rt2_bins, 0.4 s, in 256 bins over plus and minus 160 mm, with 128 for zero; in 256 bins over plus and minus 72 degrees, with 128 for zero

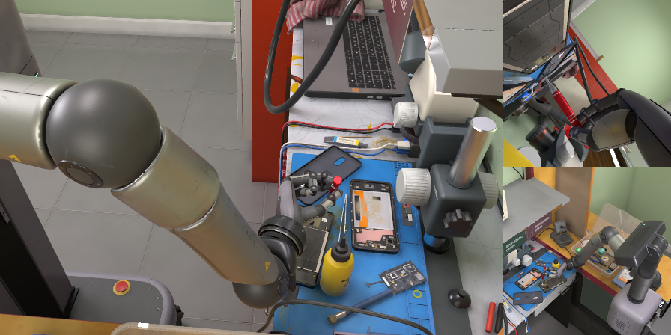R 564 -25 119, 84 54 0, -54 84 1, 5, tips 16 30 105, 20 49 106, 4 46 105, -9 36 46. Camera 487 -531 654, -6 71 -70, 100 9 0

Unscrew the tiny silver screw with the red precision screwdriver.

0 127 129 128 128 128 103 255 127 128 127 128 128 128 128 128 128 128 128 128
